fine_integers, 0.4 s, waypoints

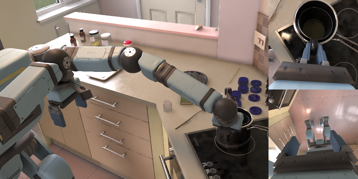R 432 22 342, 0 0 -100, 0 -100 0, 94. L 839 369 137, 0 57 -82, 100 0 0, 19. Camera 994 -487 833, -46 72 -52, 87 47 -11
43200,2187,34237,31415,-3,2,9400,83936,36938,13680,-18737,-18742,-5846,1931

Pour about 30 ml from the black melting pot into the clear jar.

43207,2189,34235,31415,-4,2,9400,83981,36740,16106,-18259,-18267,-6489,0
